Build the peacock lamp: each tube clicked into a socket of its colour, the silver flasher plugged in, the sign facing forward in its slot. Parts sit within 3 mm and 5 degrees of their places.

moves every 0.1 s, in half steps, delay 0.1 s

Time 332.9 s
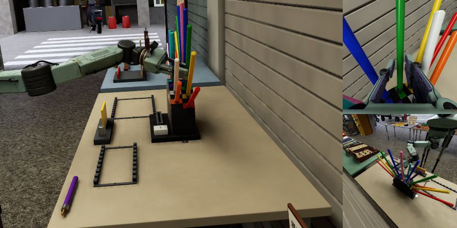C517 R511571610590526465457546422026e391566569

R462490510499500502500
R433486508495496509500e471472473
R412486496487492519500e453458458
R404494470473482535500e431448443
R405506445463472550500e410440436
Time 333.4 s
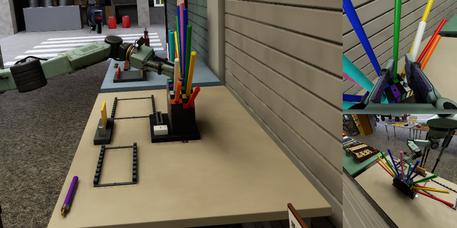C517 R496569611589532467456537418026e385561563

R411516423459466555500
R416520415461462554500
R423526411465460549500
R429528407469460546500
R431530401470458542500
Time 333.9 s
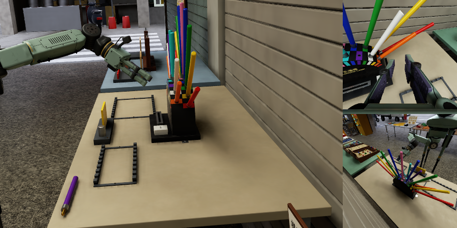C517 R474574591576560478480490403026e360550548

R433532397473458539500
R438536399476460536500
R440538396477458534500
R443540399480458533500
R443542392480456533500
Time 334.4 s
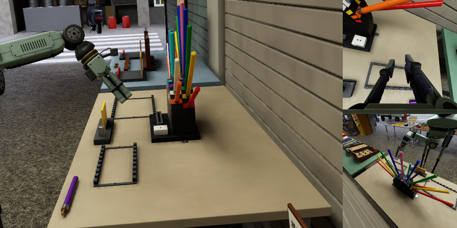C517 R457583564560579487523468408026e339551540

R444544395480456531500
R445548393480454531500
R448550396480452531500
R449554394482450532500
R449556393485448531500
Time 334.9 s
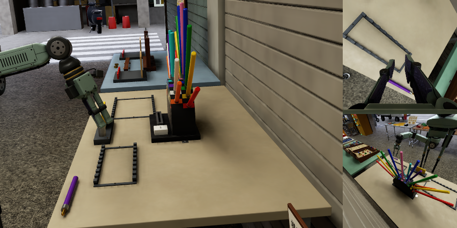C517 R442595537539592494566467433026e330557537

R454554398487446529500
R455556401487442529500
R458560404489440532500
R460562411493442531500
R463564414496442530500
